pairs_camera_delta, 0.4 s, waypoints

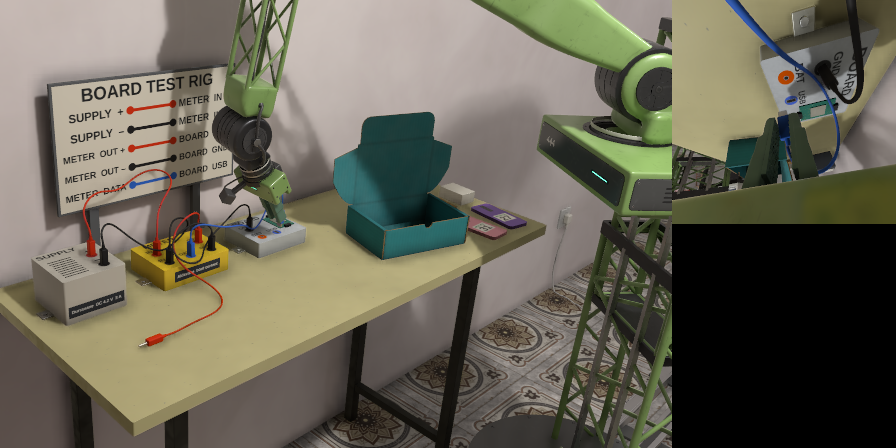R -123 -11 1571, 23 68 69, -73 -35 59, 14. Base. Camera 1502, 8 -91 -40

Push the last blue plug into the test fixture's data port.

position x=-20 y=+1 z=+30 rotation rx=+2.0 ry=+1.7 rz=-0.5 grip=-14 | base forward=+0 left=+0 turn_left=+0.0
